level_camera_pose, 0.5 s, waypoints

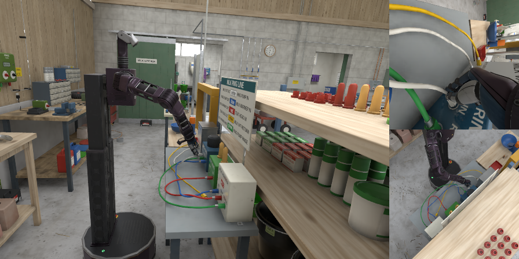R 42 516 1419, 58 80 -11, -17 25 95, 0, tips 16 35 105, 25 48 107, 5 37 102, -8 34 53, -17 33 48. Base. Camera 1431, 1 24 97, 100 -6 0
R510629605558580489483525595000t500500500i500500500m500500500r500500500l500500500 B500500500

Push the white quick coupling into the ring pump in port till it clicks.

R511630605560579489483526595000t498509497i493487496m501502502l499500499 B501500501
